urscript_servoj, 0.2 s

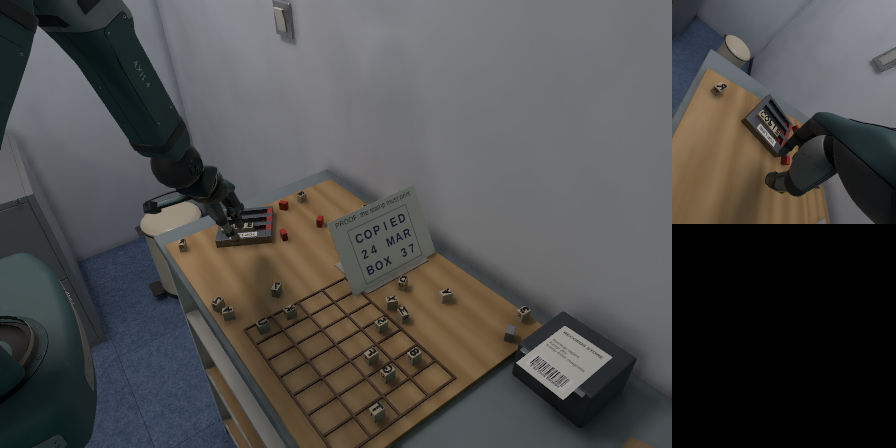R joints -36 35 127 -20 -24, 453 288 102, 19 -17 -97, 57 82 -3, 16, tips 15 25 125, 15 69 126, 6 43 74. Torso joints 716. Base. Camera 207 -482 655, 43 69 -58, 82 -57 -6
servoj([-0.6315, 0.6152, 2.2087, -0.3444, -0.4242])
rq_move(212)
set_thumb([0.015, 0.025, 0.125])
set_index([0.015, 0.069, 0.126])
set_middle([0.006, 0.043, 0.074])
set_torso([0.716])
set_base([0.000, 0.000, 0.0000])

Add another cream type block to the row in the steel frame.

servoj([-0.5562, 0.5294, 2.3870, -0.4313, -0.4397])
set_thumb([0.015, 0.024, 0.125])
set_middle([0.006, 0.044, 0.074])
set_base([0.000, 0.000, -0.0003])
